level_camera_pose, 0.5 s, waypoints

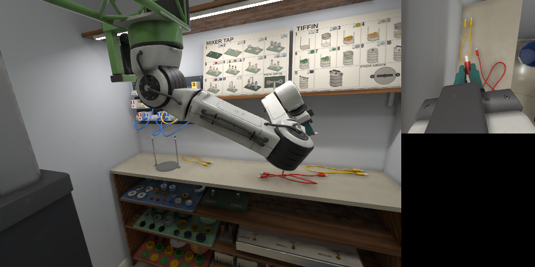R 464 234 783, 56 80 21, -9 31 -95, 13. Base. Camera 476, -2 26 97, 100 7 0
R616558446556580521491531405013 B500500500

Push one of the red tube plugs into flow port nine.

R612518448556576533495543410000
